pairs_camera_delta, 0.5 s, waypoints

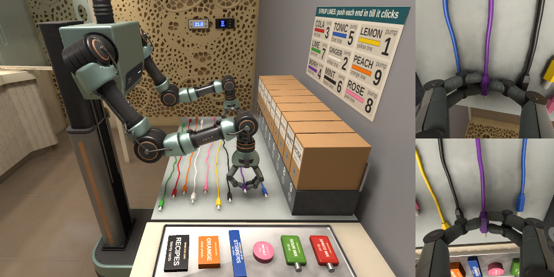R 129 170 847, 4 92 38, 100 -2 -6, 9, tips 0 -14 130, 12 11 131, -12 12 130. L 148 -98 1406, 17 81 56, -99 13 10, 10, tips 0 15 129, 12 -12 130, -12 -13 130. Base. Camera 592, -3 -88 -47

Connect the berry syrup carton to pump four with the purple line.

R: position x=+0 y=+0 z=+0 grip=-9 thumb thumb_x=+0 thumb_y=+6 thumb_z=-4 index index_x=+0 index_y=-6 index_z=-3 middle middle_x=+0 middle_y=-6 middle_z=-3 | L: position x=+0 y=-26 z=-14 grip=-10 thumb thumb_x=+0 thumb_y=-6 thumb_z=-3 index index_x=+0 index_y=+6 index_z=-2 middle middle_x=+0 middle_y=+5 middle_z=-2 | base forward=+0 left=+0 turn_left=+0.0
